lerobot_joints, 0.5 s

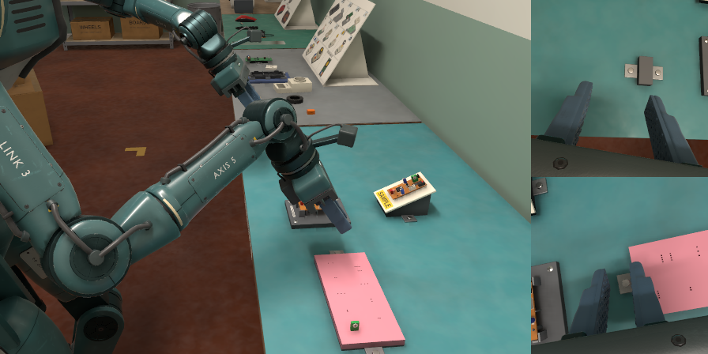R joints 24 17 -30 97 7 -82 -142, 553 -178 71, 56 -7 -83, -13 -99 -1, 20. L joints 63 53 -82 116 -140 62 56, 502 170 134, 57 -17 -81, -28 -96 1, 50. Torso joints 451. Base. Camera 279 -791 494, 21 86 -46, 97 -23 1
{"right_j1.pos": 24.4, "right_j2.pos": 17.2, "right_j3.pos": -29.8, "right_j4.pos": 97.1, "right_j5.pos": 6.7, "right_j6.pos": -82.3, "right_j7.pos": -142.1, "right_grip.pos": 19, "left_j1.pos": 62.7, "left_j2.pos": 52.6, "left_j3.pos": -81.9, "left_j4.pos": 116.0, "left_j5.pos": -140.1, "left_j6.pos": 61.5, "left_j7.pos": 56.1, "left_grip.pos": 45, "t1.pos": 451.2, "forward.pos": 0.0, "left.pos": 0.0, "turn_left.pos": 0.0}

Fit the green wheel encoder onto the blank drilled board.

{"right_j1.pos": 15.5, "right_j2.pos": 31.6, "right_j3.pos": -19.2, "right_j4.pos": 103.7, "right_j5.pos": 18.6, "right_j6.pos": -76.9, "right_j7.pos": -148.6, "right_grip.pos": 19, "left_j1.pos": 62.7, "left_j2.pos": 52.6, "left_j3.pos": -81.8, "left_j4.pos": 116.1, "left_j5.pos": -140.1, "left_j6.pos": 61.6, "left_j7.pos": 56.1, "left_grip.pos": 45, "t1.pos": 450.5, "forward.pos": 0.0, "left.pos": 0.0, "turn_left.pos": 0.0}
